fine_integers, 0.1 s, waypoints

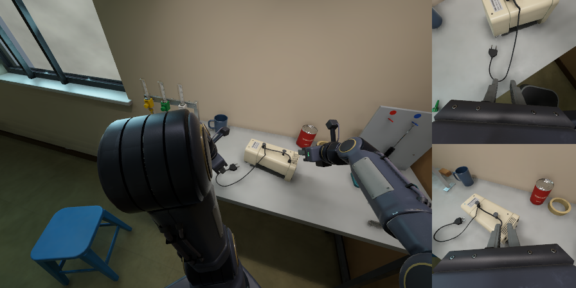R 528 351 1034, 22 70 -68, 96 -29 0, 14. L 224 461 992, 42 9 -91, 13 -99 -4, 26. Camera 10 77 1509, 34 66 -67, 89 -46 0
52816,35055,103440,-20181,-14975,-8823,1398,22406,46097,99181,-29975,-1845,-6625,2618

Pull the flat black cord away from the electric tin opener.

done
